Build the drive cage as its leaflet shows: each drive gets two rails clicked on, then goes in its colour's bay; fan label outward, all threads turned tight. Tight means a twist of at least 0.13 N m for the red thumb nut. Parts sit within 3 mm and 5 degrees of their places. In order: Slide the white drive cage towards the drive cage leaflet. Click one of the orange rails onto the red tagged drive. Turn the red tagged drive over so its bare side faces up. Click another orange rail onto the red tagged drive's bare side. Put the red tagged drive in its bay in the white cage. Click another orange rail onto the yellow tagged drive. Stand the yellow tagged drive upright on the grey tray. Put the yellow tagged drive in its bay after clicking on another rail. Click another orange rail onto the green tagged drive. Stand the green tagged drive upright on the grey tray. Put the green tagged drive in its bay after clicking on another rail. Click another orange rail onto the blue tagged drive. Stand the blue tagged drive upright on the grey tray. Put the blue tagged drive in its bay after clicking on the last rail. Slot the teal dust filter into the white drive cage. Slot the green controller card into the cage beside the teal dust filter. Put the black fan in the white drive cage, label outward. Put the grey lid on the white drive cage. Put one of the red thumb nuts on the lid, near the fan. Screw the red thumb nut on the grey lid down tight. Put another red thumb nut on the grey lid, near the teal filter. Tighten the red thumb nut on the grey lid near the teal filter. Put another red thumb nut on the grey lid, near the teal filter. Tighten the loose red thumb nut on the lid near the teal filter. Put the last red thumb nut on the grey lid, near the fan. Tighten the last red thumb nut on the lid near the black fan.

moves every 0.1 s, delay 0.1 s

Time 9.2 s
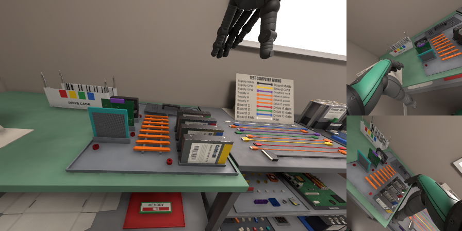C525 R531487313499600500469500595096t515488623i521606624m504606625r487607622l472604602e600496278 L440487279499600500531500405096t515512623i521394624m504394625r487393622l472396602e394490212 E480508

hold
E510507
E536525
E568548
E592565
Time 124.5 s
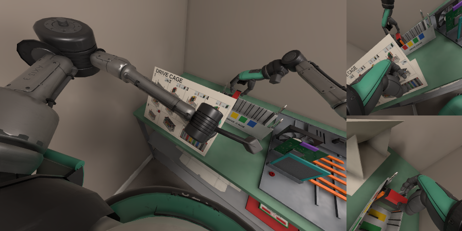C549 R585588371498600509426493566032t515523624i524570625m506570626r490541562l479540557e603547270 L533591306500600500447500415009t515470624i515437625m506456575r490460566l479461559e445521324 E517549

R500487500r500500502
Rr500500502
Rr500500502
hold
hold
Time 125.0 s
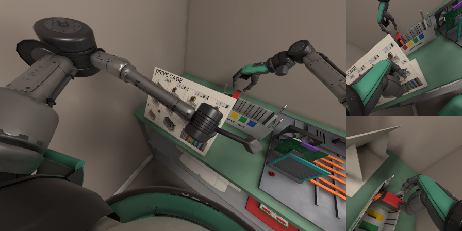C549 R585582371498600508426493566032t515523624i524570625m506570626r490540565l479539559e603544270 L533591306500600500447500415009t515470624i515437625m506456575r490460566l479461559e445521324 E517549

hold
R500500500
R500501500
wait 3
B500498499
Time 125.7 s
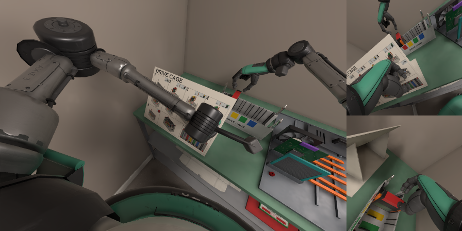C549 R585583371498600508426493566032t515523624i524570625m506570626r490541566l479539559e603544270 L533591306500600500447500415009t515470624i515437625m506456575r490460566l479461559e445521324 E517549

B498493496
B496485493
B494476489
B492468485
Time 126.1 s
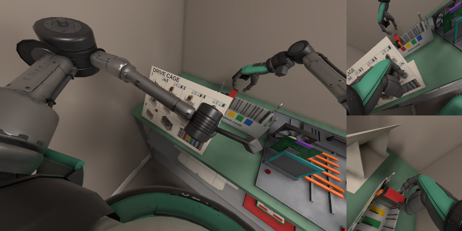C549 R585583371498600508426493566032t515523624i524570625m506570626r490541566l479539559e604544270 L533591306501600500447500415009t515470624i515437625m506456575r490460566l479461559e446521323 E517549

B490462482
B489458481
B489455479
B488454478
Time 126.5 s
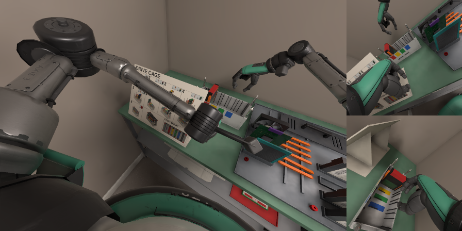C549 R585583371498600508426493566032t515523624i524570625m506570626r490541566l479539559e600544272 L533591306500600500447500415009t515470624i515437625m506456575r490460566l479461559e442521325 E517549

B488454478
B488455479
B489458480
B491464482
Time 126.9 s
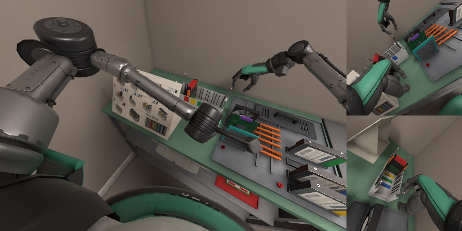C549 R585583371498600508426493566032t515523624i524570625m506570626r490541566l479539559e600544272 L533591306500600500447500415009t515470624i515437625m506456575r490460566l479461559e442521325 E517549

B493470486
B494477489
B496485493
B498493497
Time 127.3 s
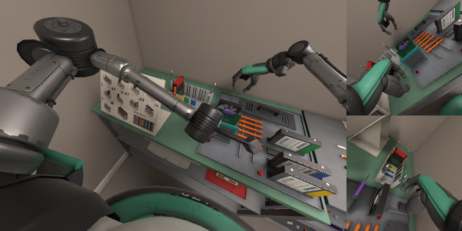C549 R585583371497600509426492566032t515523624i524570625m506570626r490541566l479539559e602544271 L533591306500600501447500415009t515470624i515437625m506456575r490460566l479461559e444521324 E517549

B499494497
B499488494
B499478490
B498470486
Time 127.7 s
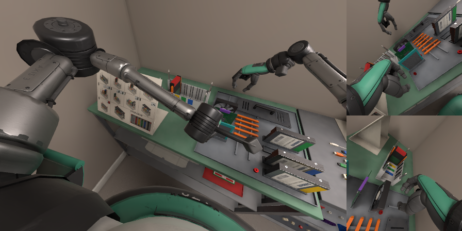C549 R586583371499600508425493566032t515523624i524570625m506570626r490541566l479539559e604544270 L533591306501600500447501415009t515470624i515437625m506456575r490460566l479461559e446521323 E517549

B498462483
B497456480
B496452478
B496451477
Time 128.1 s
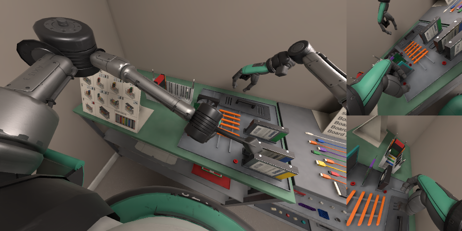C549 R585583371498600508426493566032t515523624i524570625m506570626r490541566l479539559e600544272 L533591306500600500447500415009t515470624i515437625m506456575r490460566l479461559e441521324 E517549

B497450477
B497451477
B497455479
B497460482
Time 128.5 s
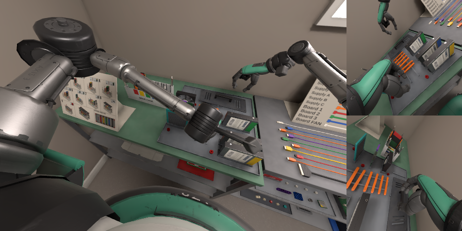C549 R585583371498600508426493566032t515523624i524570625m506570626r490541566l479539559e603544270 L533591306500600500447500415009t515470624i515437625m506456575r490460566l479461559e445521324 E517549

B497467485
B498476488
B499485493
hold
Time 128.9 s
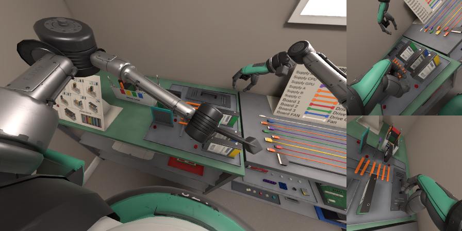C549 R585583371497600509426492566032t515523624i524570625m506570626r490541566l479539559e601545272 L533591306500600501447500415009t515470624i515437625m506456575r490460566l479461559e443521325 E517549

hold
hold
hold
hold
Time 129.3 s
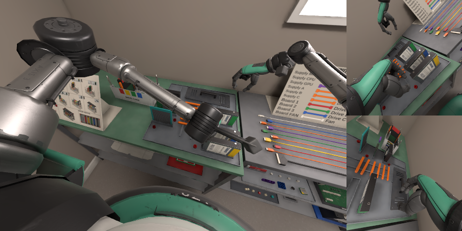C549 R585583371498600508426493566032t515523624i524570625m506570626r490541566l479539559e604544270 L533591306500600500447500415009t515470624i515437625m506456575r490460566l479461559e446521323 E517549

hold
Re498504501
R499499501e494510502
Re491514503
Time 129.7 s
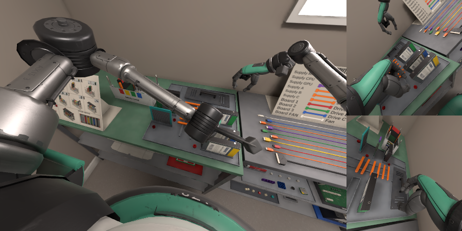C549 R585583371498600508426493566032t515523624i524570625m506570626r490541566l479539559e602545271 L533591306500600500447500415009t515470624i515437625m506456575r490460566l479461559e445521324 E517549

R500499500e490515502
Re490514503
R501499500e488513503
Re487512504
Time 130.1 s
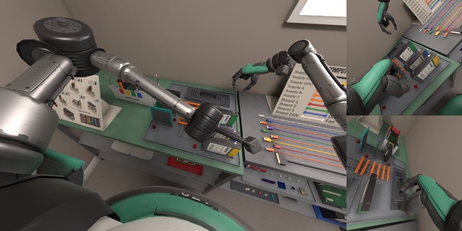C549 R585583371498600508426493566032t515523624i524570625m506570626r490541566l479539559e599551272 L533591306500600500447500415009t515470624i515437625m506456575r490460566l479461559e445521324 E517549

Re487511504
hold
R500499500
hold
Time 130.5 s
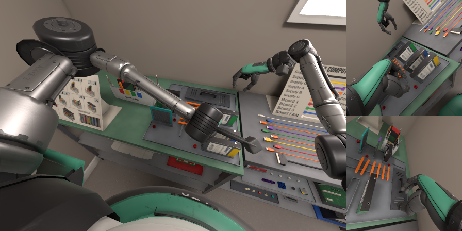C549 R585583371497600508425493566032t515523624i524570625m506570626r490541566l479539559e594555273 L533590306500600500447500415009t515470624i515437625m506456575r490460566l479461559e445521324 E517549

hold
hold
R502500489499505504500t500498500i500502500m500502500 L497500510500498500500
R504502477498510508500e511524477 L494500523500496500500
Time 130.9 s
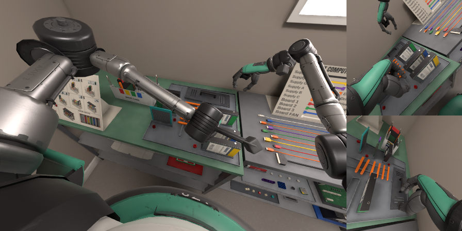C549 R585583370497600508426492567032t515523624i524570625m506570626r490541566l479539559e594555273 L533590307500600500447500415009t515470624i515437625m506456575r490460566l479461559e445521324 E517549

R507504463496515513500 L492500536500494500500
R509504453494519517500 L489499546500492500500
R510506448492521518500 L487500550500491500500e480499497
R510505448492521518500 L488501550500491500500e486497497
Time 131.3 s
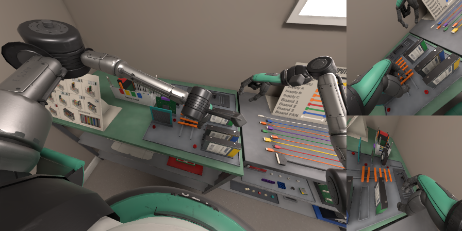C549 R588584353478597505447484583035t515521624i524572626m506572626r490541566l479539559e600568258 L529591324500600500456500410009t515470624i515437625m506456575r490460566l479461559e438522323 E517549

R510505448492521519500 L488507549500491500500
R510505448493521519500e505521439 L489517545501492500500
R509508447492521519500 L491534532501494500500
R509507447492521519500 L495545519501496500500e505522502
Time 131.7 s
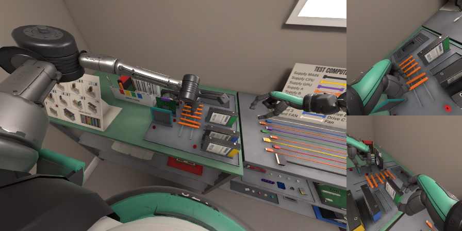C549 R591587334457590506477483596035t515521624i524572626m506572626r490541566l479539559e605579232 L525595343500600500467500406009t515470624i515437625m506456575r490460566l479461559e433524323 E517549

R510505448493521519500 L498549508e511520502
R507509448493520519500 L499550501
R498518454493519518500 L500542498
R488527463494517516500 L499529499
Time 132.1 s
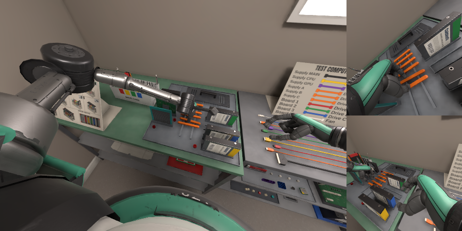C549 R594589311437576515512490599035t515521624i524572626m506572626r490541566l479539559e598585204 L524615348500600500470500405009t515470624i515437625m506456575r490460566l479461559e436533323 E517549

R478536481496510510500 L500515499
R471539498498504504500e469510488 L500505499
R474533506499501502500
R481523506
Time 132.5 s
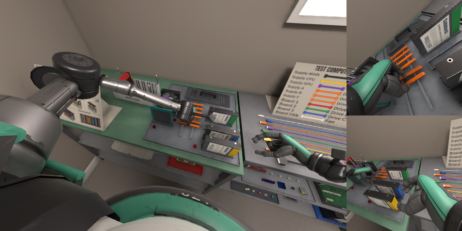C549 R584605302429567523530499595035t515521624i524572626m506572626r490541566l479539559e582590191 L524623347500600501470501405009t515470624i515437625m506456575r490460566l479461559e438538323 E517549

R490513503
R497504500
hold
hold
